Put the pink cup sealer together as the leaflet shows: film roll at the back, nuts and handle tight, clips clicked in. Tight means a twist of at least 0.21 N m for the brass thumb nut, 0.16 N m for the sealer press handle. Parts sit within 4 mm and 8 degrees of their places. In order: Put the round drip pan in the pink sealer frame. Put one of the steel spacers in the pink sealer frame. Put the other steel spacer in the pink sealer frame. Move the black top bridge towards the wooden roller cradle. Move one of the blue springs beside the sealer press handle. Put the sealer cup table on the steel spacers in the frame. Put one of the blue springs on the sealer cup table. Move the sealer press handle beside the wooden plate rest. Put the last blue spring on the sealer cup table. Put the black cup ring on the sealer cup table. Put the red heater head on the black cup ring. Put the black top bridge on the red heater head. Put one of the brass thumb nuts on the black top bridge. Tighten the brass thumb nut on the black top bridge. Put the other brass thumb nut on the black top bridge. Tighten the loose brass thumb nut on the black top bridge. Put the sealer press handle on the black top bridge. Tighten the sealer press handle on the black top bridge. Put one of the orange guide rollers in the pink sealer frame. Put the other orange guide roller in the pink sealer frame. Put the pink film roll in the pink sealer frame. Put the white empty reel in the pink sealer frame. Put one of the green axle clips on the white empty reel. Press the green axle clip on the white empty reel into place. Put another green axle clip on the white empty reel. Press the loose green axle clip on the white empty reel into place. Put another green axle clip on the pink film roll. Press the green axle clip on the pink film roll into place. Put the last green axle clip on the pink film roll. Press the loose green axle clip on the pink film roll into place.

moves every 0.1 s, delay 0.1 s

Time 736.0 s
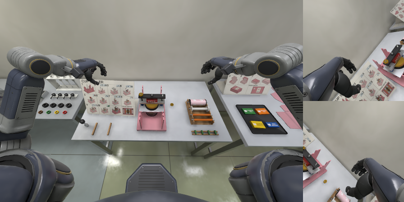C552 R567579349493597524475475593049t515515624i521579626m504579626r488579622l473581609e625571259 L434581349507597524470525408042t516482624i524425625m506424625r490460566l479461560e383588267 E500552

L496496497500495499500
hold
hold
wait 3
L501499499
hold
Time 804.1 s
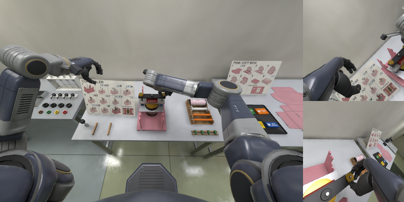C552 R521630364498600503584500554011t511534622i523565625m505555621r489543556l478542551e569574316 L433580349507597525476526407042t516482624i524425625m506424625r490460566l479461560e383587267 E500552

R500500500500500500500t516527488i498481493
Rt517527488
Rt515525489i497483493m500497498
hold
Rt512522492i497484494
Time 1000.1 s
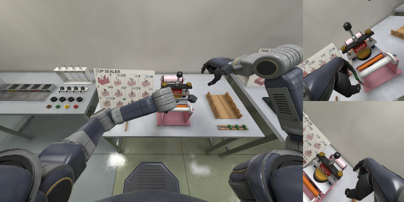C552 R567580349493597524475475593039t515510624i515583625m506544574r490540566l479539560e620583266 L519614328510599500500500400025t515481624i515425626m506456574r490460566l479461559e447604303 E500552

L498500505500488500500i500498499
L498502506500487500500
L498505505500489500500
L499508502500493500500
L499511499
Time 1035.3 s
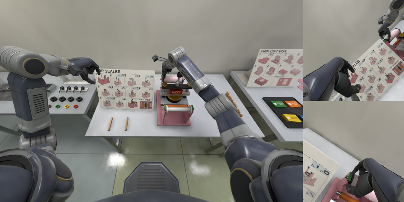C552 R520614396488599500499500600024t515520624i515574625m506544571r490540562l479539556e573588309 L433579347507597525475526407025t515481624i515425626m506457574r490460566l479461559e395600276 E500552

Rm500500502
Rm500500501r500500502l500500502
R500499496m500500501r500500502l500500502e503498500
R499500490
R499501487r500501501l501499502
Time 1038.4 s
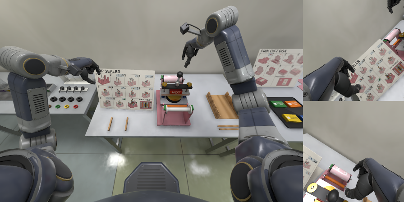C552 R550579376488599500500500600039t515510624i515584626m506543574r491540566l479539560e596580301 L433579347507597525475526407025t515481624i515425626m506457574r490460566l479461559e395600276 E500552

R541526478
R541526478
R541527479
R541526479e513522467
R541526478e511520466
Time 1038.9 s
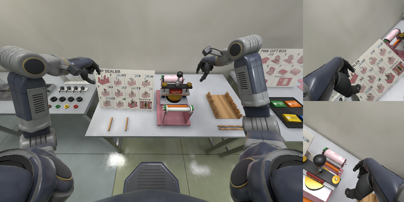C552 R573594365488599500500500600039t515510624i515584626m506543574r491540566l479539560e605595283 L433579347507597525475526407025t515481624i515425626m506457574r490460566l479461559e395600276 E500552

R541526478499501499500e507520467
R541526478e504520468
R540526478e502519469
R540527479e500517470
R541526479
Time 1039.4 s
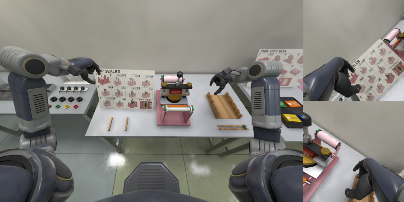C552 R595609354489599500500500600039t515510624i515584626m506543574r491540566l479539560e607606265 L433579348506597525475526407025t515481624i515425626m506457574r490460566l479461559e395600276 E500552

R541526478
R541526478
R540526478
R540526479
R541526479e500503483
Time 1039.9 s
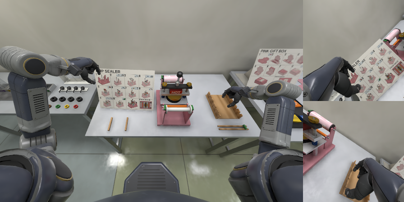C552 R618624343489599500500500600039t515510624i515584626m506543574r491540566l479539560e605612253 L433579348506597525475526407025t515481624i515425626m506457574r490460566l479461559e395600276 E500552

R541526478
R541526478
R540526478
R540525478
R540525479
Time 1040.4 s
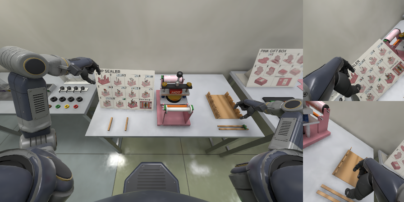C552 R640639331488599499500501600039t515510624i515584626m506543574r491540566l479539560e606612247 L433579348506597525475526407025t515481624i515425626m506457574r490460566l479461559e395600276 E500552

R538524480
R535522481
R527517485
R518511490
R509505495
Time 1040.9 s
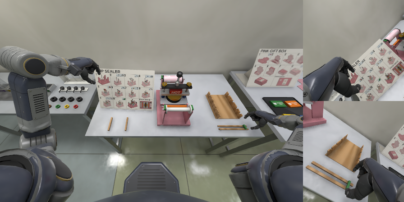C552 R659651322488599500500500600039t515510624i515584626m506543574r491540566l479539560e609608248 L432579348506597525475526407025t515481624i515425626m506457574r490460566l479461559e394600276 E500552

R502501498
hold
hold
hold
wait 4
R498511500500501499500t500508500i500492500e498502498
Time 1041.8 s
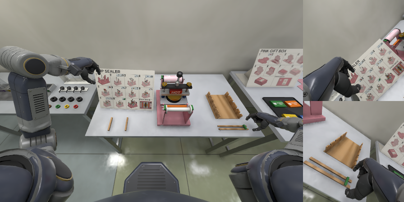C552 R660652321489599499500501600039t515510624i515584626m506543574r491540566l479539560e610608248 L433579348506597525475526407025t515481624i515425626m506457574r490460566l479461559e395600276 E500552

R498523501501501499500t500512500i500488500
R498525500t500511500i500489500
R499520499t500510500i500487500
R500511499t500509500i500488500
Rt500510500i500494500
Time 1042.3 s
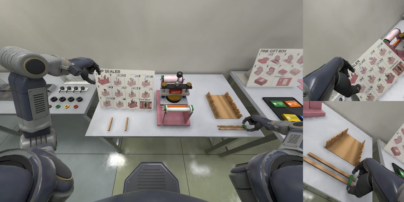C552 R660662322489599500501500600018t515524625i515569626m506543574r491540566l479539560e608610249 L432580348506597525475526407025t515481624i515425626m506457574r490460566l479461559e395600276 E500552

R499500499t500501499i500496498
Rt500505498i501492497m500500498r500500499l500501498
Rt501509497i502487496m500500497r500500497l500500497
Rm500500497l501500497
Rt501511497m500500497r500500497l501500497
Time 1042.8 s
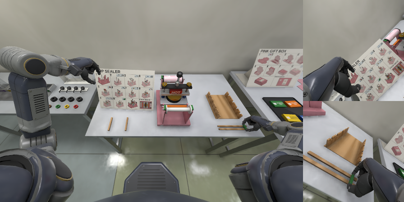C552 R660663322490599500501500600016t515524624i515567625m506544572r491540564l479539558e607610249 L433580348506597525475526407025t515481624i515425626m506457574r490460566l479461559e395600276 E500552

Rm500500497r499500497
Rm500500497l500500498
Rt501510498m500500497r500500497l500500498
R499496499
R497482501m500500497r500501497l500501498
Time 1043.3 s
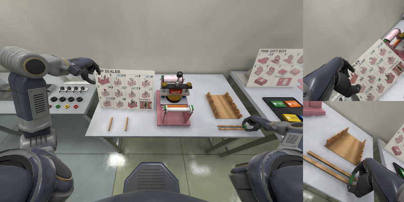C552 R660662322490599500501500600016t515524624i515567625m507544567r490540559l479539554e607610248 L432580348506597525475526407025t515481624i515425626m506457574r490460566l479461559e395600276 E500552

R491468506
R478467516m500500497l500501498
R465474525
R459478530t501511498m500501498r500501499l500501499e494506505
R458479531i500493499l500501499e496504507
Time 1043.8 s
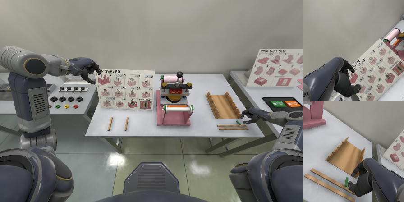C552 R646648332490599500501500600002t516533622i517556623m507544563r490541557l478541552e605612249 L433580348506597525475526407025t515481624i515425626m506457574r490460566l479461559e395600276 E500552

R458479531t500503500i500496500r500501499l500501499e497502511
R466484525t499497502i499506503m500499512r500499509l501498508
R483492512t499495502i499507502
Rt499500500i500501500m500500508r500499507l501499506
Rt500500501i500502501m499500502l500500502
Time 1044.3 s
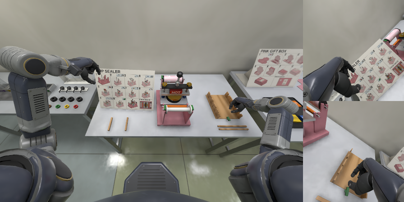C552 R633641342490599500501500600005t515532624i516560625m507543574r490540565l479539559e604613252 L433580348506597525475526407025t515481624i515425626m506457574r490460566l479461559e395600276 E500552

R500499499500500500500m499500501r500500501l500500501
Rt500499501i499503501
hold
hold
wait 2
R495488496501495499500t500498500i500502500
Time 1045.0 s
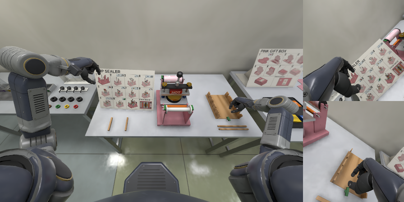C552 R633641342490599500501500600005t515532624i515561625m506543574r490540566l479539560e604613252 L433579348506597525475526407025t515481624i515425626m506457574r490460566l479461559e395600276 E500552

R489479492502490498500t500490500i500511500
R484484487503483498500t500482500i500519500
R479496484503478498500t500481500i500519500
R477502483503476497500
R477503482503476497500
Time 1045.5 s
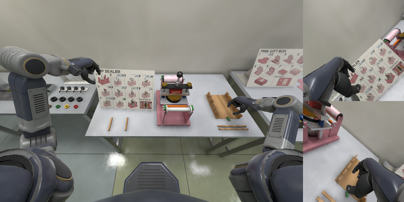C552 R625636337494600502473496596033t515514625i516580626m506543575r490540566l479539560e603614249 L433579348506597525475526407025t515481624i515425626m506457574r490460566l479461559e395600276 E500552

R477503482503476497500
R477503482503476497500e498503492
R477502483504475497500i499501500e499502493
R478502483504475497500e497502494
R478503482503476497500
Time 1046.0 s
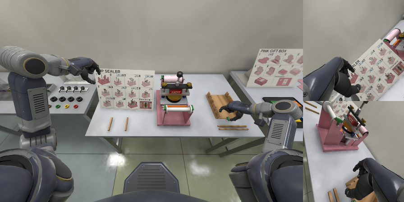C552 R613637328498600508432493573038t515510624i515583625m506543575r490540566l479539560e601616245 L433579348506597525475526407025t515481624i515425626m506457574r490460566l479461559e395600276 E500552

R478503482503476497500
R477503483503476497500
R477503483503476497500
R478502482503476498500
R478502482503476498500
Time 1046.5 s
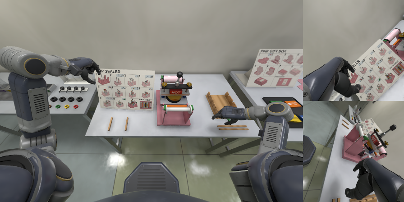C552 R601639319500599514407495535038t515510624i515583625m506543575r490540566l479539560e598619242 L433580348506597525475526407025t515481624i515425626m506457574r490460566l479461559e395600276 E500552

R478503483503476498500e502499494
R478503483503476498500e508493490
R479502482503476499500e512489488
R478502482504476501500e514487489
R479503482504476502500e515486490
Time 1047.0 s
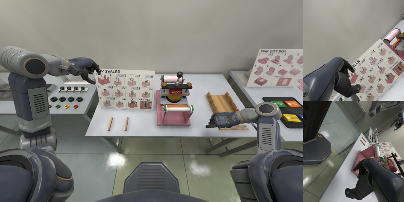C552 R589641309496598520401498489038t515510624i515584625m506543575r490540566l479539560e602615236 L433580348507597525475526407025t515481624i515425626m506457574r490460566l479461559e395600276 E500552

R479503483503476503500e516484493
R479503483503475503500e518482496
R479503483503475504500e518480499
R479503483502476504500e518479502
R479503484502477504500e518478505
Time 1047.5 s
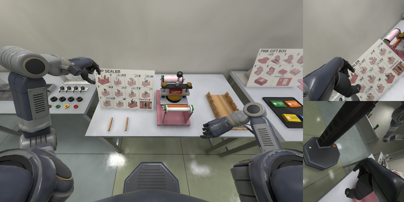C552 R577643300481596520416495445038t515510624i515584625m506543575r490540566l479539560e611605234 L433579348507597525475526407025t515481624i515425626m506457574r490460566l479461559e395600276 E500552

R479503484503476504500e517478508
R479502484503476504500e516478512
R479502483503476504500e515477517
R479503484503476504500e514478518
R479503484503476504500e507488520
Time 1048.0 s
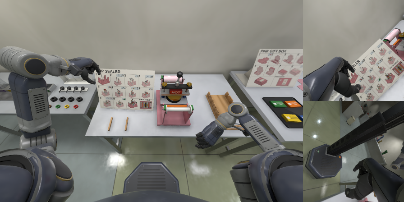C552 R564644291466593513450494414038t515510624i515584625m506543575r490540566l479539560e620593241 L433580348506597525475526407025t515481624i515425626m506457574r490460566l479461559e395600276 E500552

R479503484503476504500e501498520
R479503484503476505500e497503521
R479503484502476504500e500496525
R480503485503477503500e501490530
R481502486503479503500e499495527
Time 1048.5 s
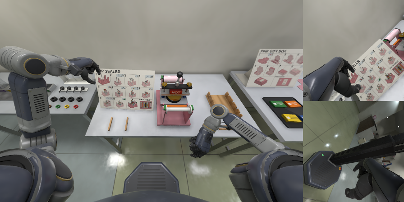C552 R553646283456590500494497400038t515510624i515584625m506543575r490540566l479539560e620591254 L433580348506597525475526407025t515481624i515425626m506457574r490460566l479461559e395600276 E500552

R485501489502484503500e496501520
R489501492501488502500
hold
R499500498500498501500
hold
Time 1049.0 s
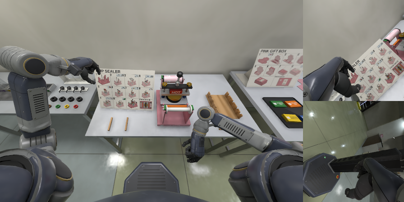C552 R547647278454588492517499401038t515510624i515584625m506543575r490540566l479539560e619591260 L433579348507597525475526407025t515481624i515425626m506457574r490460566l479461559e395600276 E500552

hold
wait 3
R501500499
hold
hold
hold
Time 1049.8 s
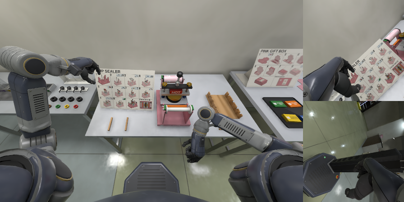C552 R547647278453588492517499401038t515510624i515584625m506543575r490540566l479539560e619591260 L433579348507597525475526407025t515481624i515425626m506457574r490460566l479461559e395600276 E500552

B501498500
B504493500
B509486500
B514478500
B519470500
B523464500
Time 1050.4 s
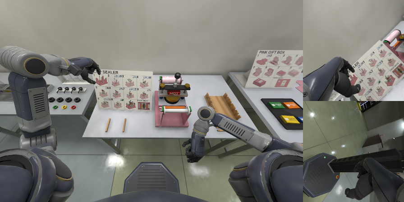C552 R547647278454588492517499401038t515510624i515584625m506543575r490540566l479539560e622591262 L433580348507597525475526407025t515481624i515425626m506457574r490460566l479461559e398600278 E500552

B526458500
B529453500
B532449500
B534446500
B536443500
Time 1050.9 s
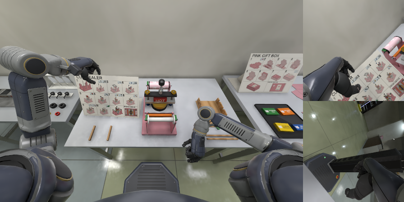C552 R547647278454588492517499401038t515510624i515584625m506543575r490540566l479539560e622591262 L433579348507597525475526407025t515481624i515425626m506457574r490460566l479461559e398600279 E500552

B537442500
B537442500
B536442500
B535444500
B533447500
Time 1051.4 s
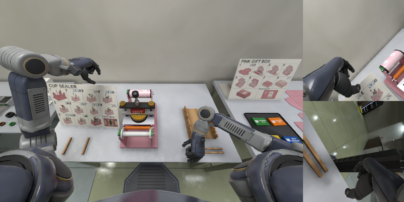C552 R547647278453588491517499401038t515510624i515584625m506543575r490540566l479539560e622591262 L433579348506597525475526407025t515481624i515425626m506457574r490460566l479461559e398600278 E500552

B531451500
B528455501
B525461501
B521467500
B517474499
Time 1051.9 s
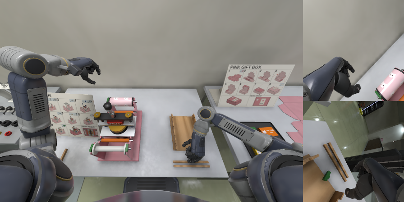C552 R546647278453588491517499401038t515510624i515584625m506543575r490540566l479539560e620591260 L432579347506597525475526407025t515481624i515425626m506457574r490460566l479461559e396600277 E500552

B512481500
B507488500
hold
hold
hold
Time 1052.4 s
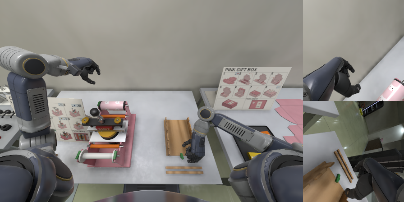C552 R546647278453588491517499401038t515510624i515584625m506543575r490540566l479539560e618591259 L432579347506597525475526407025t515481624i515425626m506457574r490460566l479461559e394600276 E500552

hold
hold
hold
hold
hold
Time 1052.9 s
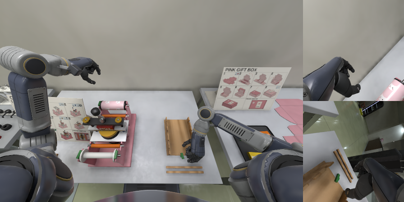C552 R547647278453588491517499401038t515510624i515584625m506543575r490540566l479539560e619591260 L433579348506597525475526407025t515481624i515425626m506457574r490460566l479461559e395600276 E500552

R500501499i501499500
R500508499t500505500i501495500
R500516499i500495500
R499517498501500500500
R500513498t500503500i500496500m500500499
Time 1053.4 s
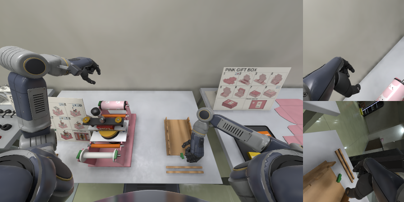C552 R547652278453588492517500401032t515514625i515579625m506543575r490540566l479539560e618593259 L433579348506597525475526407025t515481624i515425626m506457574r490460566l479461559e395600276 E500552

R500507499t500501500i500499500m501500500
R500502499t500503500i500496500m500500499
Rt500499500i500501500m500500501
Rt500499500
R500501499
R500512499
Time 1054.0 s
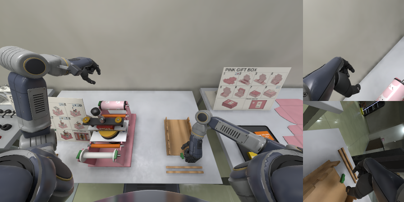C552 R547654278454588492517500401030t515515625i515578626m506543575r490540566l479539560e618594259 L433579348507597525475526407025t515481624i515425626m506457574r490460566l479461559e395600276 E500552

R500524499500499499500
R500526499m500500499
R500521499500499500500
R500511499
R500505499
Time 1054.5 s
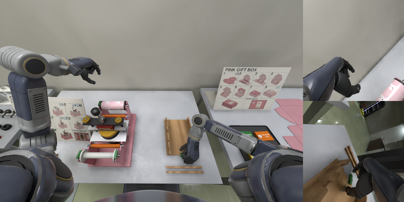C552 R547665278454588491518500402031t512515624i515578625m506543574r490540566l479539560e615597259 L433579348507597525475526407025t515481624i515425626m506457574r490460566l479461559e395600276 E500552

hold
R499503499t505500501
Rt505504501i500496500
Rt504512500i500488500
Ri500488500
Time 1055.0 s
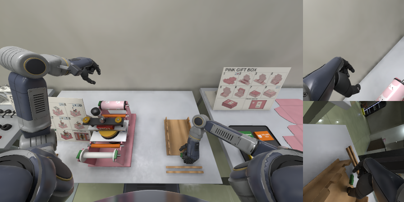C552 R547665278454588493518501402027t511516625i515574626m506543574r490540566l479539560e616597259 L433580348507597525475526407025t515481624i515425626m506457574r490460566l479461559e395600276 E500552

Rt503512500i500488500
Rt504513500i500494500
Rt505508500i500498500
Rt505506499i500495498r500500499l500500499
Rt505511498i501490497m500500497r500500497l500500497
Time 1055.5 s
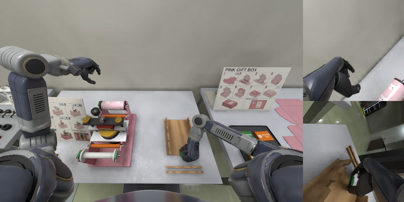C552 R547665278454588493518501402019t510520625i515564626m506543574r490540566l479539559e616597259 L433579348507597525475526407025t515481624i515425626m506457574r490460566l479461559e395600276 E500552

Rt506514497i502488496
Ri502490497m500500497r500500497l501500497
Rt506516497i501490497m500500497r500500497l501501498
Rm500500497l501501498
Rm500500497r500500497l500500498
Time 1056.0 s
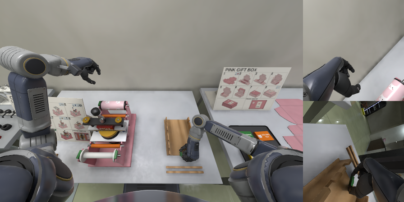C552 R547665278454588493518501402018t510520624i515562625m506543569r490540561l479540555e616597259 L433579348507597525475526407025t515481624i515425626m506457574r490460566l479461559e395600276 E500552

R499500498m500500497l500500498
R497486499498502499500m500500497r500500497l500500498
R495471501497505497500e503492506
R489471506496511494500t501511498i501492498m500500497r499501498l500501498e500494511
R483480511494518492500t500511498i501490498m500501498e495502514
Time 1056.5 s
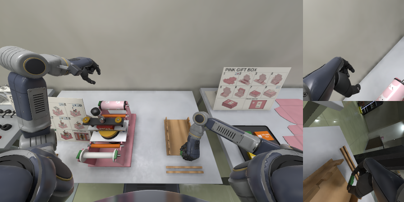C552 R544656279458590493509497400017t514521624i515564625m506543565r490540558l479540552e616596262 L433579348506597525475526407025t515481624i515425626m506457574r490460566l479461559e395600276 E500552

R479486513493521491500t500513498i502489497m500501498e492506514
R480487514492521491500t500511498i502489497m500501499r500501499l500501499e491506514
R480488514493521491500t501509498i502490497e493504513
R480488513493522491500t500508499i501491498r500502500e493504513
R480488513493522491500t501507499i501493498m500500501l500500501e493503513
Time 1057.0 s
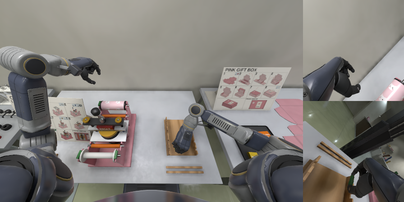C552 R534649287472596494468485407018t512521624i516564626m506545563r490542556l478542551e612598269 L433579348506597525475526407025t515481624i515425626m506457574r490460566l479461559e395600276 E500552

R480488513493521491500t501509499i501492498r500501501e492501514
R480488513493521491500t501508499i501493498m500500502r500500501l501499502e492500515
R480488514494521491500t500507499m500500502r500499501e493499515
R480488514494521491500t500508499i501492498r500499501e493498515
R480488514493522491500t501507499i501493498e492496516
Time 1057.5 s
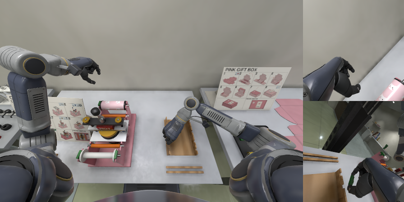C552 R523642295486599490432483429018t512521624i516564626m506544565r490542558l479541553e607597278 L433579348507597525475526407025t515481624i515425626m506457574r490460566l479461559e395600276 E500552

R480488514493522491500t501508499i501492498
R480488514493521491500m500500501
R480488514493521491500
R481488514493522492500t501507499i501493498r500500501l500500501
R481488515493522493500e493491515
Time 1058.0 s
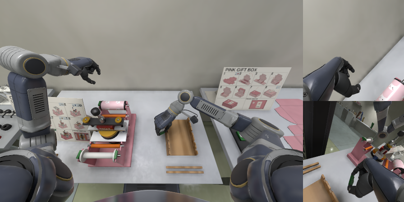C552 R512636303497598479407490465018t512521624i516564626m506544566r490542559l479541553e603595287 L433579348507597525475526407025t515481624i515425626m506457574r490460566l479461559e395600276 E500552

R481488515492522495500e493491514
R481487515491522498500e494496509
R481487515491522500500e494500506
R482488515491522502500e496502503
R482488515491522504500e498504499
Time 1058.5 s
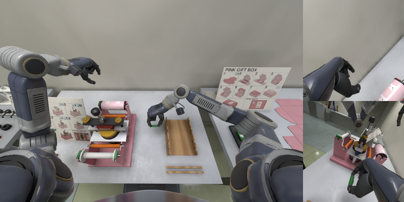C552 R501629311489593465401491507018t512521624i516564626m506544566r490542559l478541554e600592292 L433579348507597525475526407025t515481624i515425626m506457574r490460566l479461559e395600276 E500552

R483489514491522506500e499507496
R484489513491522507500
R484489513491522508500
R484489513492521508500
R484489513492521508500
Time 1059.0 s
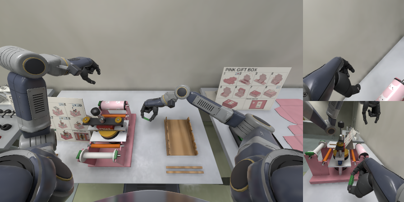C552 R491623319462583459414484548018t512521624i516564626m506544566r490542559l478541554e599597289 L433579348507597525475526407025t515481624i515425626m506457574r490460566l479461559e395600276 E500552

R484489513492521508500e500506495
R484489512492521509500e500504496
R484489512492522508500t500509498i501491498r500500499
R484490511491522508500t500510498i501490497m500500499l500500499
R483490511491521508500t500509499i501491498r500501498
